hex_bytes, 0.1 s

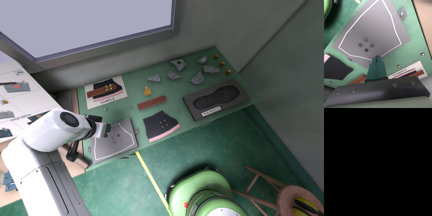R -242 471 101, 2 98 21, -99 -1 14, 3. Base. Head -22 67. Camera 552, 0 92 39, 100 0 0

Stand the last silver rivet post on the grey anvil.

82479483A800800800FFF800800800800800
